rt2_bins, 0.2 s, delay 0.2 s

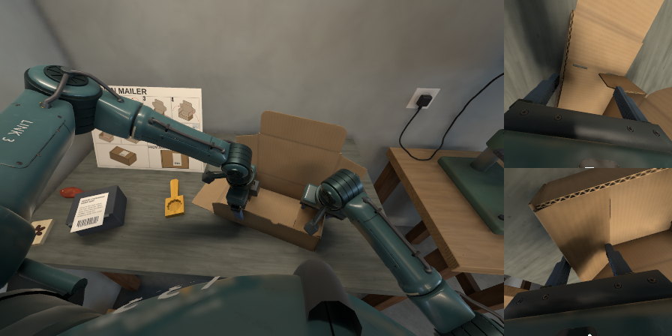R 479 -70 68, 36 6 -93, 13 99 11, 60. L 458 137 71, 22 0 -98, 98 -4 22, 97. Base. Head 15 46. Camera 104 21 589, 67 18 -72, 26 -96 0

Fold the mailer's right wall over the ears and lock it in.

0 127 122 121 106 129 129 151 128 128 128 128 128 128 34 128 128 128 128 128
